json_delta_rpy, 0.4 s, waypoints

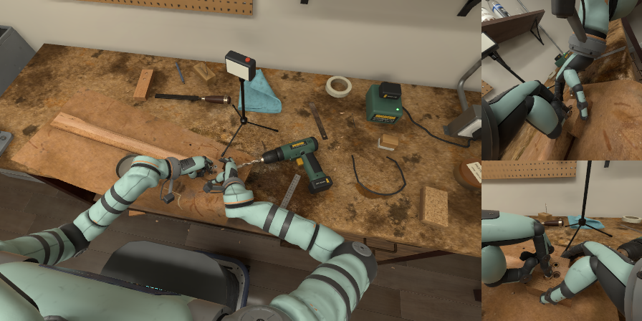R 422 -40 26, 17 69 -71, 97 -23 1, 67, tips 12 -2 105, 17 77 106, 3 77 106. L 405 -21 45, 16 -31 -94, -66 67 -33, 0, tips 18 -37 67, 14 -44 106, 5 -36 62. Base. Camera 119 -211 750, 44 12 -89, 20 -98 -4

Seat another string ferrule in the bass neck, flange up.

{"right": {"position": {"x": 0.5, "y": 0.4, "z": -0.1}, "rotation": {"roll": 0.1, "pitch": 0.5, "yaw": 0.2}, "grip": 0.65, "thumb": {"thumb_x": 3.4, "thumb_y": 26.5, "thumb_z": 0.0}, "index": {"index_x": -0.4, "index_y": -18.1, "index_z": 0.0}, "middle": {"middle_x": 0.4, "middle_y": -8.6, "middle_z": -0.7}}, "left": {"position": {"x": 2.0, "y": 0.4, "z": -2.0}, "rotation": {"roll": 0.2, "pitch": 0.2, "yaw": 0.0}, "thumb": {"thumb_x": 0.5, "thumb_y": -0.5, "thumb_z": 0.3}, "index": {"index_x": 0.0, "index_y": -0.2, "index_z": -0.9}, "middle": {"middle_x": 0.0, "middle_y": 0.0, "middle_z": -0.1}}, "base": {"forward": 0.5, "left": 0.6, "turn_left": 0.0}}
